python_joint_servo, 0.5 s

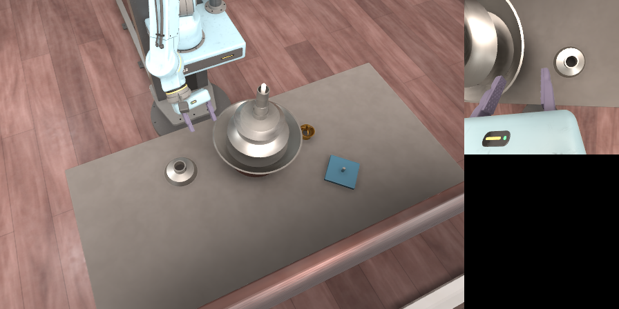R joints 12 25 -13 128 -64 -30 -124, 540 -133 175, 63 9 -77, 13 -99 -1, 62. Torso joints 448. Base. Camera 1092 -260 991, -45 21 -87, 41 91 1
arm.servo_j([0.208, 0.440, -0.231, 2.227, -1.124, -0.523, -2.160])
arm.gripper.move(0.062)
torso.move(0.448)
base.move(0.000, 0.000, 0.000)

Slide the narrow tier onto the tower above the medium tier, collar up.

arm.servo_j([0.233, 0.568, -0.301, 2.184, -1.001, -0.403, -2.140])
